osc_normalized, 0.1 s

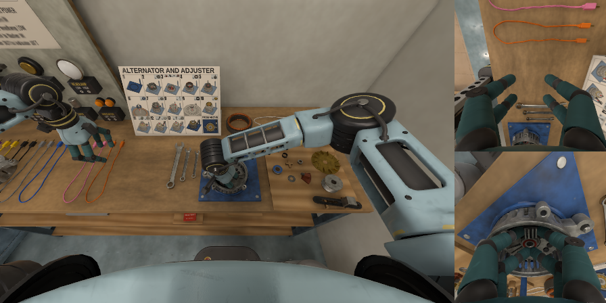R 390 8 36, 19 -13 -97, 56 83 0, 15, tips 18 -15 130, 19 16 130, -19 5 127, -19 -5 127. L 425 417 158, 0 0 -100, 100 1 0, 44, tips 19 30 131, 19 -30 131, -19 -30 131, -19 30 131. Base. Head 0 54. Camera 126 3 580, 58 0 -81, 0 -100 0

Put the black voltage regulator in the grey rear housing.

[0.000, 0.000, 0.000, 0.000, 0.000, 0.000, 1.00, 0.000, 0.000, 0.000, 0.000, 0.000, 0.000, 0.000, 0.000, 0.000, 0.000, 0.000, 0.000, 0.000, 0.000, 0.000, 0.000, 0.000, 0.000, 0.22, 0.000, 0.000, 0.000, 0.000, 0.000, 0.000, 0.000, 0.000, 0.000, 0.000, 0.000, 0.000, 0.000, 0.000, 0.000, 0.000, 0.000]
